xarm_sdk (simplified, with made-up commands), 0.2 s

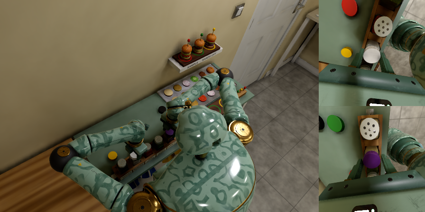R 339 -146 100, 0 -1 -100, -99 -17 0, 54. L 339 71 102, 0 -1 -100, -99 -11 0, 45. Base. Camera -86 384 1144, 44 -44 -78, -62 -78 9
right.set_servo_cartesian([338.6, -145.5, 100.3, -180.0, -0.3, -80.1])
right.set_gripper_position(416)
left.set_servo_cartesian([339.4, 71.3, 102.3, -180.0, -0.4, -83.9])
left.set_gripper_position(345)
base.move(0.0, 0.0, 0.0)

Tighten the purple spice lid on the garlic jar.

right.set_servo_cartesian([339.0, -145.6, 99.8, -180.0, -0.3, -64.1])
right.set_gripper_position(292)
left.set_servo_cartesian([339.7, 72.1, 97.9, -180.1, 0.1, -112.9])
left.set_gripper_position(284)
